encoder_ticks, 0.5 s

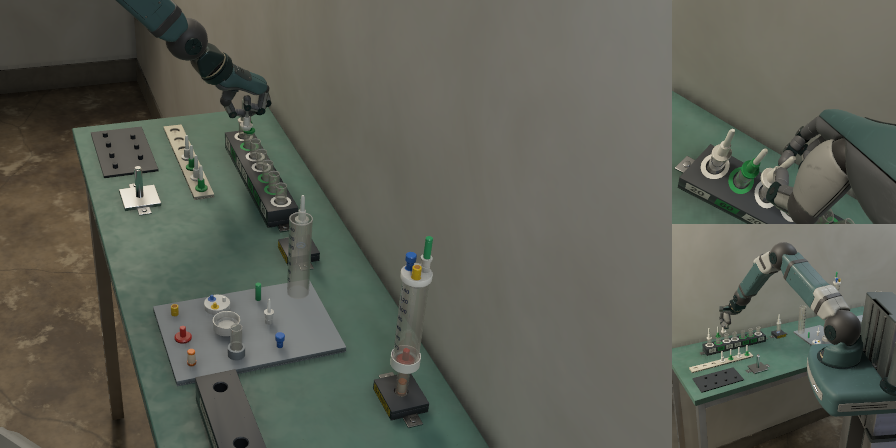R joints 60 57 81 2 16, 435 -591 116, 18 1 -98, 31 -95 4, 0, tips 18 36 106, 20 54 108, 6 45 63. Torso joints 771. Base. Camera -1209 -820 980, 83 2 -56, 6 -100 6
2725,2694,2970,2068,2225,0,18,36,106,20,54,108,6,45,63,771,0,0,2048

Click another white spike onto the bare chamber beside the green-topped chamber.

2743,2725,2930,2073,2221,0,19,41,104,20,50,105,6,45,63,771,0,0,2048
